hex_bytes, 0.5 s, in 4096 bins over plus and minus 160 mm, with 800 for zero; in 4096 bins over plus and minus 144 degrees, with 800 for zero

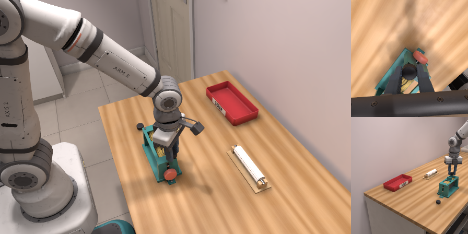R -51 643 544, 0 100 0, -44 0 -90, 26. Base. Camera 750, -4 68 74, 100 7 0

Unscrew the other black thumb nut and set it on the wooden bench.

7FD8067FA7FC7FE82BA0E800800800
